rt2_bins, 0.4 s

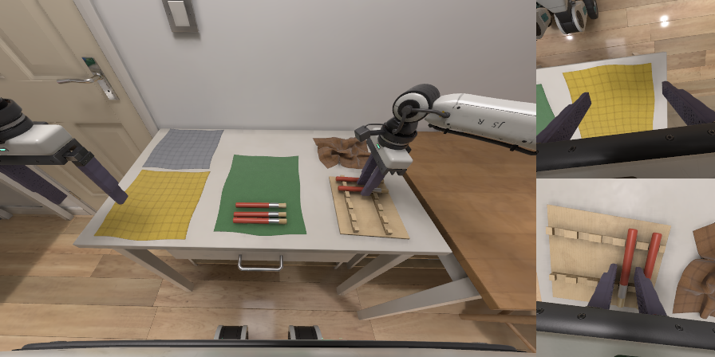R 496 -293 838, 0 -1 -100, 100 -7 0, 32. L 380 394 942, 0 0 -100, 0 100 0, 128. Base. Head 0 48. Camera 149 0 1261, 67 0 -74, 0 -100 0

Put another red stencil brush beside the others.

0 128 129 122 128 128 128 191 128 128 128 128 128 128 0 128 128 128 128 128
